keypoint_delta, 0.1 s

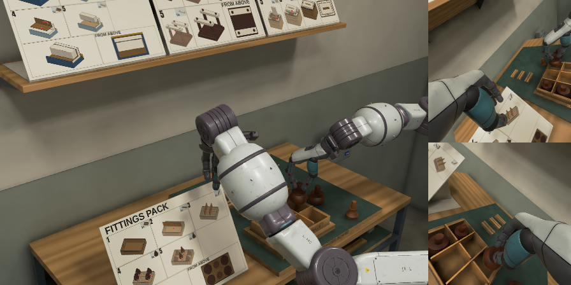R 322 859 1484, -4 100 2, -87 -4 49, 11, tips 22 43 153, 30 73 154, 6 76 154. L 19 704 1237, 0 100 0, 19 -1 -98, 32, tips 22 -32 154, 30 -84 155, 6 -84 154. Base. Camera 1026, 1 43 90, 100 -3 0

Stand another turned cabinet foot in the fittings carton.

R502505500487500504507500493t499512497i500494498m501494498 L500500500499500504501500495t500500500i500500500m500500500 B500500500
